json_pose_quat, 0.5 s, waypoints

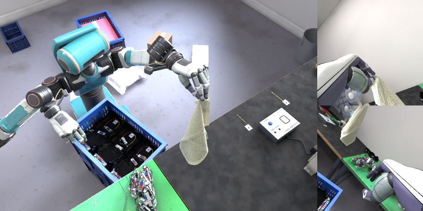R 580 -200 918, 25 6 -97, 93 25 26, 30, tips 15 25 122, 23 70 123, 7 70 123, -9 31 79, -18 32 71. L 837 179 1179, 77 2 -64, -62 -18 -76, 0, tips 17 -44 119, 24 -59 122, 6 -57 122, -8 -28 64, -17 -31 56. Camera 1191 -187 1819, -51 30 -81, 55 83 -4
{"right": {"position": [0.580, -0.200, 0.918], "rotation": [0.082, 0.603, 0.787, 0.102], "gripper": 0.030, "thumb": [0.015, 0.025, 0.122], "index": [0.023, 0.070, 0.123], "middle": [0.007, 0.070, 0.123], "ring": [-0.009, 0.031, 0.079], "little": [-0.018, 0.032, 0.071]}, "left": {"position": [0.837, 0.179, 1.179], "rotation": [0.279, -0.696, 0.577, -0.322], "gripper": 0.000, "thumb": [0.017, -0.044, 0.119], "index": [0.024, -0.059, 0.122], "middle": [0.006, -0.057, 0.122], "ring": [-0.008, -0.028, 0.064], "little": [-0.017, -0.031, 0.056]}}

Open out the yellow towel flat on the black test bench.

{"right": {"thumb": [0.015, 0.024, 0.122], "index": [0.024, 0.070, 0.123], "ring": [-0.009, 0.031, 0.078], "little": [-0.018, 0.033, 0.070]}, "left": {"position": [0.829, 0.175, 1.176], "rotation": [0.219, -0.801, 0.443, -0.337], "thumb": [0.018, -0.057, 0.113], "index": [0.022, -0.047, 0.118], "middle": [0.006, -0.048, 0.118], "ring": [-0.008, -0.028, 0.063], "little": [-0.017, -0.031, 0.058]}}
